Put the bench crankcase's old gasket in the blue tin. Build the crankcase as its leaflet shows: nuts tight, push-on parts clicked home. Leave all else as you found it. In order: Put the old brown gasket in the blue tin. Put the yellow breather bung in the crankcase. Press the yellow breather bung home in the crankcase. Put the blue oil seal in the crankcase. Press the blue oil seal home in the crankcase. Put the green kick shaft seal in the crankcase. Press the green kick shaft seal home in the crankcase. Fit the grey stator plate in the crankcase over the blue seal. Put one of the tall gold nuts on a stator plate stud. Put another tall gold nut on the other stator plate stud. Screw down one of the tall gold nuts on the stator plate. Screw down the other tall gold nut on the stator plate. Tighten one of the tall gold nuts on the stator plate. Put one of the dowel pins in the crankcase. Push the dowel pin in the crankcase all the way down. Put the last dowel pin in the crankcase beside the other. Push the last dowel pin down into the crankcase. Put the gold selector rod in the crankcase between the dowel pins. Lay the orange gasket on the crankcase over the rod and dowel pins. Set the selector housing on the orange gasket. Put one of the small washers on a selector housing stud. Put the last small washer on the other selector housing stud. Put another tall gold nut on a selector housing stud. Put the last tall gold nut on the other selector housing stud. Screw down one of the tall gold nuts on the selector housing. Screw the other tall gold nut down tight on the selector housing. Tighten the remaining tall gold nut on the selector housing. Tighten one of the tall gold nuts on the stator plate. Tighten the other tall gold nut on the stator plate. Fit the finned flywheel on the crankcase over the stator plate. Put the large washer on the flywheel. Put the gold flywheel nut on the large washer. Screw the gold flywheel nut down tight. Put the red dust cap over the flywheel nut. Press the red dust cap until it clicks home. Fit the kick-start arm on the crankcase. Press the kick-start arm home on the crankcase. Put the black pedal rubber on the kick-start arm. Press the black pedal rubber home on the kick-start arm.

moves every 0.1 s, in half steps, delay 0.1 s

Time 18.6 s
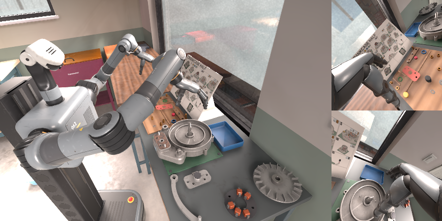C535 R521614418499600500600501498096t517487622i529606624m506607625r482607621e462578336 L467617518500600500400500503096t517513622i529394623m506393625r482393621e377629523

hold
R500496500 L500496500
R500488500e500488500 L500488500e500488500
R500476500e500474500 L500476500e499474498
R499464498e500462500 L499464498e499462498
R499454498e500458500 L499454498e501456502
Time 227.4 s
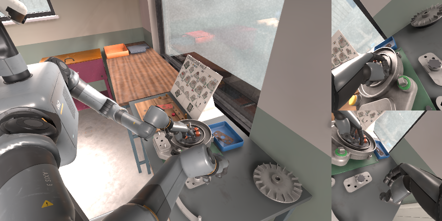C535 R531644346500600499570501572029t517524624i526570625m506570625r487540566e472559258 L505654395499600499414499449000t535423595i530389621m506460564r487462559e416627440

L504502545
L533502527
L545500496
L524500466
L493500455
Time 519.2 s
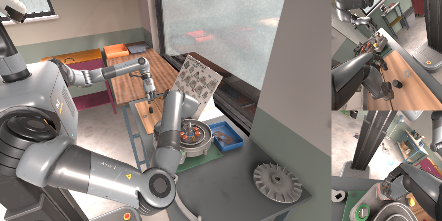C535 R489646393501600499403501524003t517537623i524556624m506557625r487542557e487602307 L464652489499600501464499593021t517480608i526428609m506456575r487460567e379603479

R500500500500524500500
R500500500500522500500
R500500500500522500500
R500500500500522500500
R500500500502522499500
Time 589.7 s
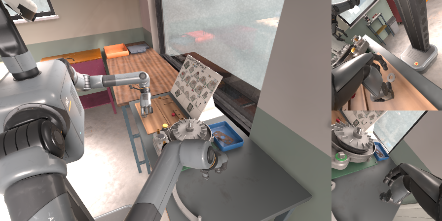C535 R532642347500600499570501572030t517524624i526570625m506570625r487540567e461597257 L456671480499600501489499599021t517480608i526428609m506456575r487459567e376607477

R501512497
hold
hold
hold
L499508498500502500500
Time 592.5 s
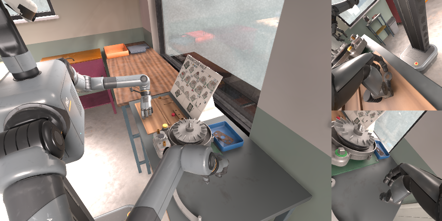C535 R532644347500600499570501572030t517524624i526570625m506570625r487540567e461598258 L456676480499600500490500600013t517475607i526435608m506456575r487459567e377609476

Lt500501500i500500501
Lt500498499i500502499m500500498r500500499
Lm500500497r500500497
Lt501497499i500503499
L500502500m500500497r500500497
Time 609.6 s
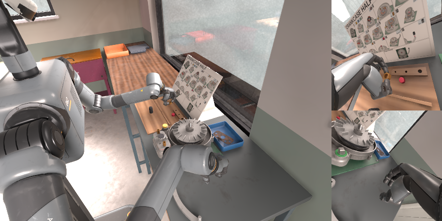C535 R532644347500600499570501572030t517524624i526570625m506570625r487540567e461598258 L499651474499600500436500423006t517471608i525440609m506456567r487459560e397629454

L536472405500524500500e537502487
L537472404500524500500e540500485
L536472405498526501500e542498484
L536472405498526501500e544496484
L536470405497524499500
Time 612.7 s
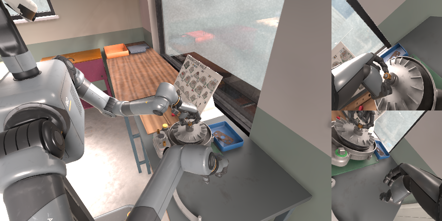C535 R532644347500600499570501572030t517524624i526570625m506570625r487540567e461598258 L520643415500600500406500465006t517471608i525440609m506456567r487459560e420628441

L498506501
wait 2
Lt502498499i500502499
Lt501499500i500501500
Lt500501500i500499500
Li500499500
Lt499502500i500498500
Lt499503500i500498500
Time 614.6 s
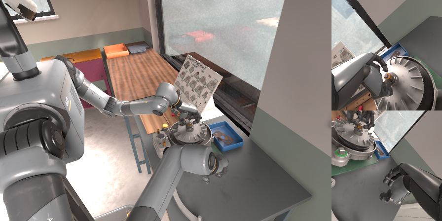C535 R532644347500600499570501572030t517524624i526570625m506570625r487540567e461598258 L520641415500600500406500465011t517473607i526434609m506456574r487460566e421627442

L500472500
L499482498
hold
L500500500
hold
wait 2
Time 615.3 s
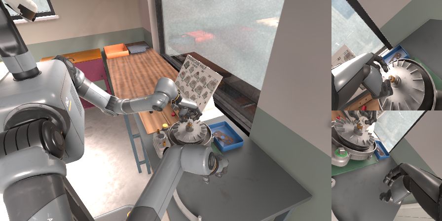C535 R532644347500600499570501572030t517524624i526570625m506570625r487540567e461598258 L520637415500600500406500465011t517473607i526434609m506456574r487460566e423626442

L500494500
L500488500
L500486500
L500486500
L500490500
hold
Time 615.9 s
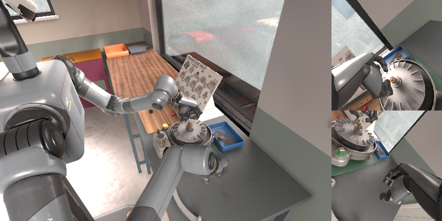C535 R532644347500600499570501572030t517524624i526570625m506570625r487540567e461598258 L520634415500600500406500465011t517473607i526434609m506456574r487460566e424626442

hold
hold
Lt512496503i501492503m500499506r500500502
Lt534477501i503468509m500489531r500501516
Lt547458490i505443502m500447550r499474547
Lt538444475i507434484m500404530r494424546
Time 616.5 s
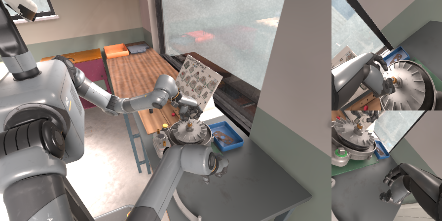C535 R532644347500600499570501572030t517524624i526570625m506570625r487540567e461598258 L520634415500600500406500465012t539463611i527415617m506454593r487461576e424626442

Lt508442465m500402497r492402518
Lr493422489
Lt488479486i500497497m500486491
Lt493495499i499505505m500508506
Lt496507509i499511510m500549521r502519512
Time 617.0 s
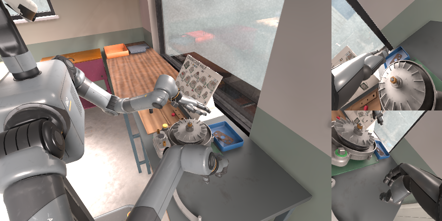C535 R532644347500600499570501572030t517524624i526570625m506570625r487540567e461598258 L520634415500600500406500465026t560399575i533360599m506353608r479362603e424626442

Lt491515515i498521517m500593497r507575512
Lt482520516i497524516m500594458r509600476
Lt481517511m500561443r506577443
Lt485511506i499511506m500518459
Lt493506502
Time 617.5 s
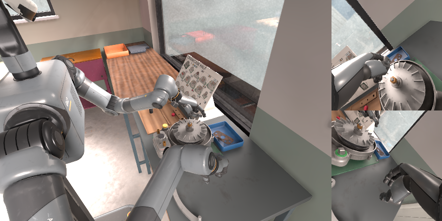C535 R532644347500600499570501572030t517524624i526570625m506570625r487540567e461598258 L520634415500600500406500465000t541419593i530387619m506460577r487463574e424626442

Lt497503501m500500493r500499493
Lt498501500m500499495
L497500502498504501500t499501501i500501500m500499496
L494498506500508500500t499500500
L490498511500514500500m500500499
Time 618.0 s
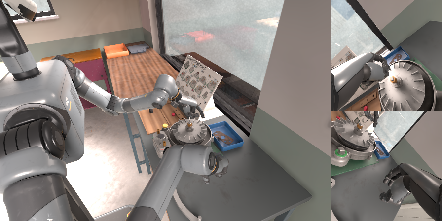C535 R532644347500600499570501572030t517524624i526570625m506570625r487540567e461598258 L520634415499600500406499467000t535423595i530390621m506460565r487462560e423626443

L487498513500520500500
L483498518500524500500
L479498520500528500500
L480496521500532500500
L478496521499534503500
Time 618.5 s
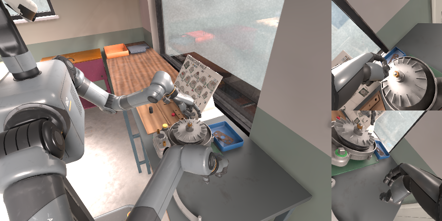C535 R532644347500600499570501572030t517524624i526570625m506570625r487540567e461598258 L516634420499600500401500489000t535423595i529390621m506460565r487462560e417626449

L479496523498534501500
L479498523500534500500
L479498520500532500500
L481496519500528500500
L484498517500522500500
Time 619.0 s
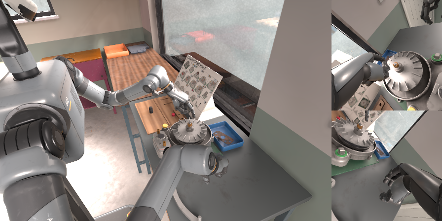C535 R532644347500600499570501572030t517524624i526570625m506570625r487540567e461598258 L510633426499600500402499520000t535423595i529390621m506460565r487462560e410624457

L488500512498518501500
L493506507499514503500
L496512505501508502500
L497514502
L498510501
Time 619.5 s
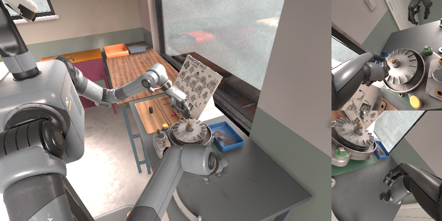C535 R532644347500600499570501572030t517524624i526570625m506570625r487540567e461598258 L507635428498600501406498533000t535423595i529390621m506460565r487462560e408624459

hold
L500502500
hold
hold
L500508500
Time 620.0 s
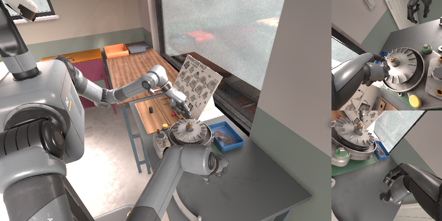C535 R532644347500600499570501572030t517524624i526570625m506570625r487540567e461598258 L507636428498600501406498533000t535423595i529390621m506460565r487462560e407624459

L500516500499500498500
L498522501
L501524497499500498500
L512516474
L518506449
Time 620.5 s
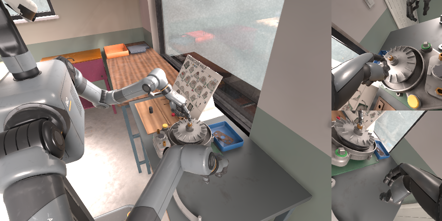C535 R532644347500600499570501572030t517524624i526570625m506570625r487540567e461598258 L508641427499600500406499533000t535423595i529390621m506460565r487462560e406625457

L491500451
L457500465
L447500505
L458498542
L502500553i499506502
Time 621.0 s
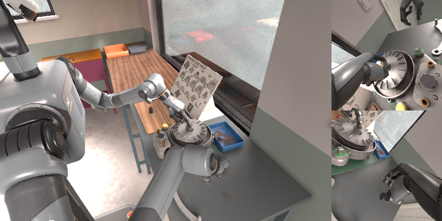C535 R532644346500600499570501572030t517524624i526570625m506570625r487540567e461598258 L502641420499600500406500534000t535423595i530387619m506460565r487462560e401627457

L543502539
L552502494i500501500
L536500455i500499500
L491498451
L452498468i500499500
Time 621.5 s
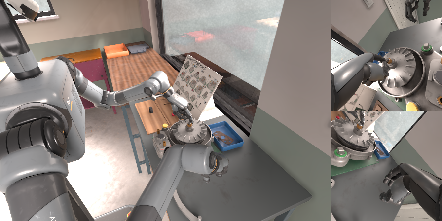C535 R532645347500600499570501572030t517524624i526570625m506570625r487540567e461598258 L510641422499600500405499533000t535423595i530390620m506460565r487462560e408626456

L444500508
L460500546
L504500552i500504501
L543502532
L550502490i500501500
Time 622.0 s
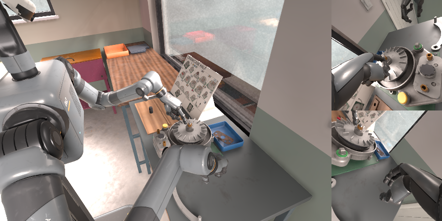C535 R531644347500600499570501572030t517524624i526570625m506570625r487540567e461598258 L504641427500600500406500533000t535423595i529391621m506460565r487462560e403625458

L532500457i500499500
L491498454i500499500
L454498467i500499500
L444500508
L459500544i499505502
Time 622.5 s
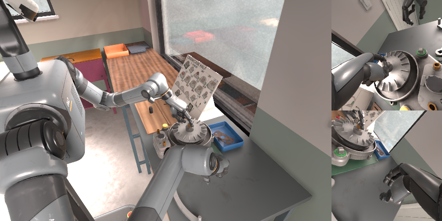C535 R532645346500600499570501572030t517524624i526570625m506570625r487540567e461598258 L505641419499600500406500533000t535423595i530386619m506460565r487462560e403626456

L504502552i499505502
L544504537
L550502493i500501500
L531500455i500499500
L490498452
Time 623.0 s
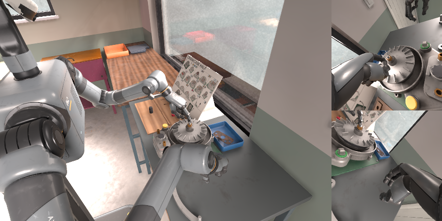C535 R532645347500600498570501572030t517524624i526570625m506570625r487540567e461598258 L509641425499600500406499533000t535423595i529392621m506460565r487462560e408625457

L454498467i500499500
L444500508i500502501
L460500546
L504500552
L544502534i500503501
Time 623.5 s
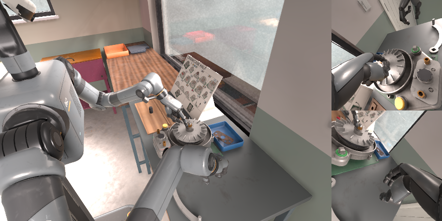C535 R531644346500600499570501572030t517524624i526570625m506570625r487540567e461598258 L501641424500600500406500534000t535423595i530388620m506460565r487462560e401625459

L551504492i500502500
L532502457i500501500
L490498452
L452498468
L444500508
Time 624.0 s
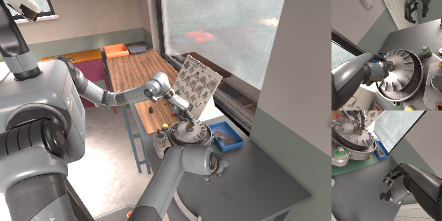C535 R532645347500600499570501572030t517524624i526570625m506570625r487540567e461598258 L508641419499600500406499533000t535423595i530386619m506460565r487462560e405626456

L460500546
L504502552i499505502
L545502543i499506502
R505502504 L549502496i500501500
R502502499 L530500458
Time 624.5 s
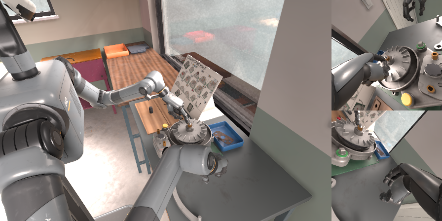C535 R532644347500600498570501572030t517524624i526570625m506570625r487540567e461598258 L507641427499600500406499533000t535423595i529391621m506460565r487462560e406624458

L490498452
L454498463i500498500
L443500495i500502501
L456502539i499505502
L500504549i499506503
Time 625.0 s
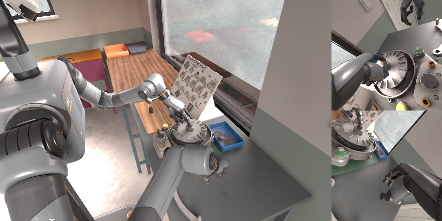C535 R531644346500600499570501572030t517524624i526570625m506570625r487540567e461598258 L502641421500600500406500533000t535423595i530385618m506460565r487462560e400626458

L543506535i499506503
L551504495
L532502457i500501500
L489498451
L452498468
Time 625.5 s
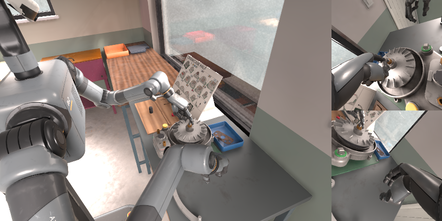C535 R532645347500600499570501572030t517524624i526570625m506570625r487540567e461598258 L510642422499600500405499533000t535423595i530389620m506460565r487462560e407625457

R496496500 L445500510e452510502
L460500546
L504502552
L543502539i500504502
R504502502 L549502496i500501501
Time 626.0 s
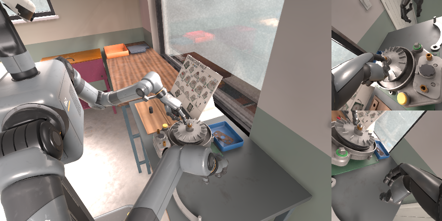C535 R531644347500600499570501572030t517524624i526570625m506570625r487540567e461598258 L504641426500600500406500533000t535423595i530390620m506460565r487462560e403625459

L532500457
L490498450
R496498498 L453498465i500499499
L444500508i500503501
L460502546i499506502
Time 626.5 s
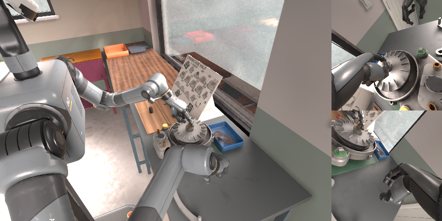C535 R532645347500600499570501572030t517524624i526570625m506570625r487540567e461598258 L504641419499600500406500533000t535423595i530385619m506460565r487462560e402626457

L504504552i499506502
L543500547
R502502508 L551502525i499512505
R504502514 L539508502i499510504
L506514494i500505502
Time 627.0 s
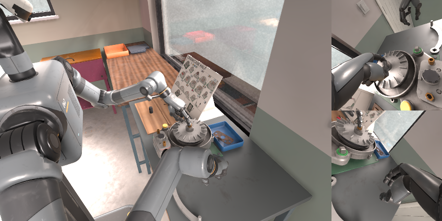C535 R530644345500600499570500571030t517524624i526570625m506570625r487540567e461598258 L507640420501600499408501539000t535423595i529394622m506460565r487462560e407624457

L476518491
R507504500 L476516491i500499500
R500500493 L486512492i500501500
L495500496
R498498497 L499500498i500497499
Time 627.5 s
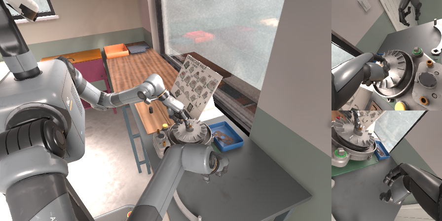C535 R532644347500600499570501572030t517524624i526570625m506570625r487540567e461598258 L504642418500600500406500533000t535423595i529394622m506460565r487462560e403626456

L498500504i500497499
L487500524
R501500502 L479500546
R498500504 L506500548i500499500
L540500534
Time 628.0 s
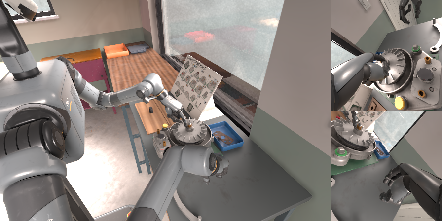C535 R532644346500600499570501572030t517524624i526570625m506570625r487540567e461598258 L501642424499600500406499533000t535423595i530390620m506460565r487462560e401625459

L548502494
L535502457
L494500452
L457498461
L458498481
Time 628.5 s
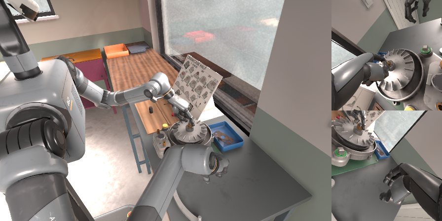C535 R532645347499600499570501572030t517524624i526570625m506570625r487540567e461598258 L508642420499600500405499532000t535423595i530384618m506460565r487462560e405626456

hold
L497500502i500503501
L503502501i500501500
hold
hold
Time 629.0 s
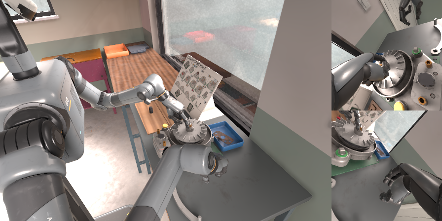C535 R532645347500600499570501572030t517524624i526570625m506570625r487540567e461598258 L504642418499600500406499533000t535423595i529391621m506460565r487462560e404626456

L496488498
L498478497
L503474505
L508474516
L510484531
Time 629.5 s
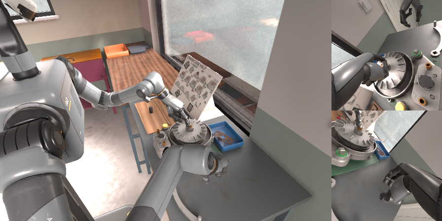C535 R531644347500600499570501572030t517524624i526570625m506570625r487540567e461598258 L504637419499600500406500533000t535423595i529390621m506460565r487462560e406625457

L513494541
L511498538
L508500525
L505500516
L504500510
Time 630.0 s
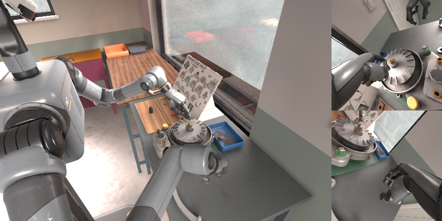C535 R531644347500600499570501572030t517524624i526570625m506570625r487540567e461598258 L507636427499600500406499533000t535423595i529390621m506460565r487462560e406623460

hold
hold
hold
Lt500502502
Lt499516515i500501501m500500502
Lt493547530i500502502m500499505r500499502
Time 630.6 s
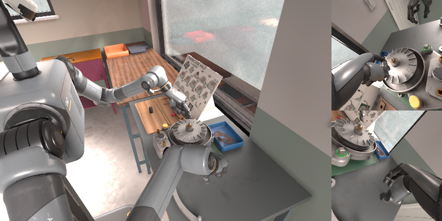C535 R532644347500600499570501572030t517524624i526570625m506570625r487540567e461598258 L507636428499600500406499533000t535426598i529390621m506460565r487462560e406623460

Lt488574528i500504503m500498507r500499504
Lt485572514m500499506r500498506
Lt487550499m500497506
Lt492525495r500498504
Lr500499502
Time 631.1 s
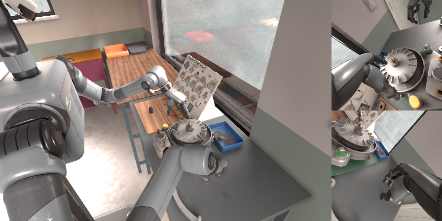C535 R531644347500600499570501572030t517524624i526570625m506570625r487540567e461598258 L507636428499600500406499533066t518508623i529394624m506457574r487460566e406623460

hold
hold
R499496510500496500500t500502500i500498500m500498500 L496496509500504500500t500491501i500505501
R496494521500490500500 L495492522500506500500t500489501i499511501
R493492535500482500500 L493498542500512500500t500487501i499511501
R492490547500478500500 L489508558500518500500t500489497i499512497
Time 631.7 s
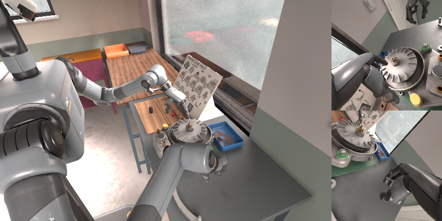C535 R531644350500600499566501575027t517525624i525568625m506569625r487540567e464598259 L507635431499600500407499536057t517503623i528403625m506456575r487460567e405621463

R492486559500472500500 L484514578500524500500t500488490i499512491e474488523
R490486567500466500500 L481518591500528500500t500487485i499513487
R487484571500464500500 L480518597500530500500t500489487i499512487
R487484571501464502500 L481516599500530500500t500490492i499511492
R487484571501462502500 L479518600500530500500t500496499i500499500
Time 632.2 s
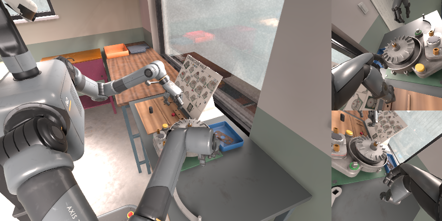C535 R528640367501600499540501592026t517525624i525568625m506568625r487540567e475599270 L502640455500600500419499558028t517485609i527423611m506456575r487460567e399616470

R489484570500464500500 L481518599500530500500t500492498i499507497m500500499r500500499
R489484570500464500500 L481518599500530500500t500499500i500503499m500501500r500501500
R489484570502464499500 L481518599500530500500t500497499i500501498m500500501r500501500
R489482570502464499500 L481516596500530500500i500502500m500500501r500500501
R489482570500464500500 L482516589501528502500t500494498i499508497m500500498r500499499
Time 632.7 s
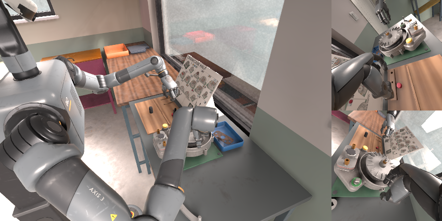C535 R525635387501600499506501600026t517525624i525568625m506568625r487540567e487600286 L496645482500600500438500579020t517479608i526427609m506456575r487460567e402608477

R488484568501464502500 L486514572503522501500t500501500i500502500m500500499r500499500
R488484568501462502500 L490514556502518499500t500497499i500504499r500500499
R488484568500464500500 L492518533500512500500t500502501i500497502m500500501r500500501
R489484566500468500500 L494520518
R490486556502472499500 L498516508
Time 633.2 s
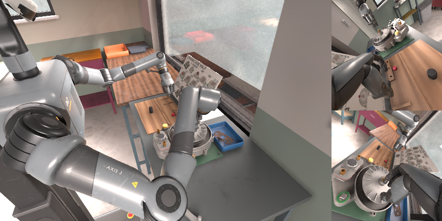C535 R521631406501600499471501596026t517525624i525568625m506568625r487540567e495597306 L493649498500600499453500588015t517476607i526432608m506456574r487460567e409603478

R492490545502478499500 L501510502
R496502531500486500500
R496514517500492500500
R499516506
R500512500
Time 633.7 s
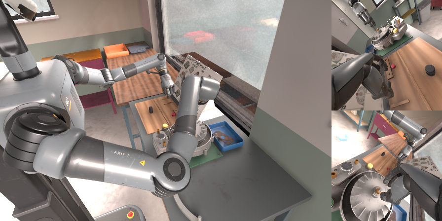C535 R519631415501600500456501590026t517525624i525568625m506568625r487540567e497596315 L493651499500600500453500588017t517477607i526430609m506456575r487459567e409603478

R500506500
hold
hold
R500500500500504500500
R499502498500508500500
